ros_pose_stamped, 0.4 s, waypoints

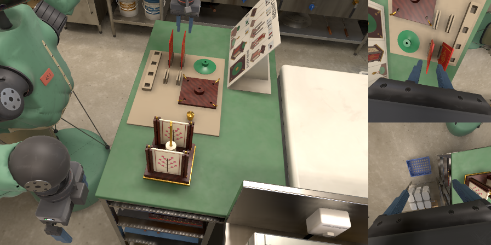R 492 -627 277, 0 0 -100, 0 100 0, 110. L 676 188 190, 0 0 -100, -100 7 0, 36. Base. Camera 718 -836 896, -1 61 -80, 100 7 4
right_pose: {position: {x: 0.4918, y: -0.6266, z: 0.2768}, orientation: {x: 0.000, y: -1.000, z: -0.001, w: 0.001}}
right_gripper: {position: 0.1100}
left_pose: {position: {x: 0.6764, y: 0.1878, z: 0.1902}, orientation: {x: -0.682, y: 0.731, z: -0.002, w: 0.001}}
left_gripper: {position: 0.0360}
base: {forward: 0.0000, left: 0.0000, turn_left: 0.000}

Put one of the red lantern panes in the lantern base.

right_pose: {position: {x: 0.4917, y: -0.6272, z: 0.2767}, orientation: {x: 0.000, y: -1.000, z: -0.001, w: 0.001}}
left_pose: {position: {x: 0.6765, y: 0.1886, z: 0.1585}, orientation: {x: -0.683, y: 0.731, z: -0.001, w: 0.000}}
base: {forward: 0.0000, left: 0.0001, turn_left: 0.000}
